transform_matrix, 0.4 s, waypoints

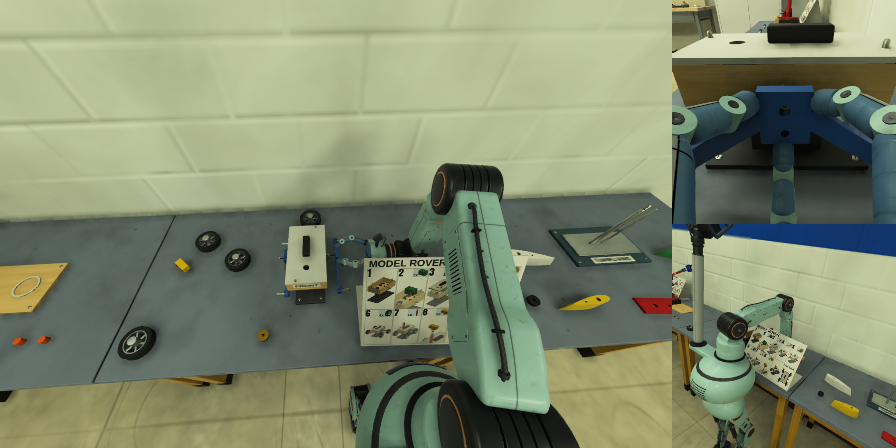R 424 165 119, -1 100 0, 86 1 -51, 43, tips 0 -29 147, 27 15 146, -25 14 147. Base. Camera 43 205 767, 62 -4 -78, -7 -100 0
matrix: 0.511 0.860 -0.012 0.424 0.009 0.009 1.000 0.165 0.860 -0.511 -0.003 0.119; gripper: 0.043; thumb: 0.000 -0.029 0.147; index: 0.027 0.015 0.146; middle: -0.025 0.014 0.147
base: 0.000 0.000 0.000

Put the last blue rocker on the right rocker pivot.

matrix: 0.511 0.860 -0.012 0.424 0.008 0.009 1.000 0.171 0.860 -0.511 -0.003 0.119; gripper: 0.028; thumb: 0.000 -0.020 0.144; index: 0.020 0.008 0.143; middle: -0.019 0.008 0.144
